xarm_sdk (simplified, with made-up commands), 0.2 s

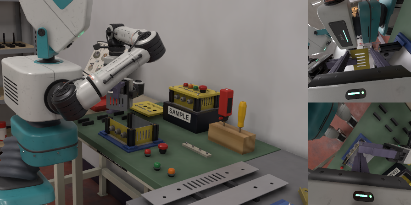R 355 21 183, 0 0 -100, 84 54 0, 1. L 341 50 155, -85 -53 0, 0 0 -100, 84. Base. Camera -399 -1337 598, 55 79 -27, 83 -56 3
right.set_servo_cartesian([354.6, 20.7, 182.7, 180.0, 0.3, 122.4])
right.set_gripper_position(8)
left.set_servo_cartesian([340.7, 49.8, 155.1, -90.0, 0.2, 122.0])
left.set_gripper_position(555)
base.move(0.0, 0.0, 0.0)

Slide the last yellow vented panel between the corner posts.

right.set_servo_cartesian([355.5, 21.3, 182.4, 180.0, 0.3, 123.4])
right.set_gripper_position(1)
left.set_servo_cartesian([345.1, 54.4, 155.7, -90.2, 0.3, 121.8])
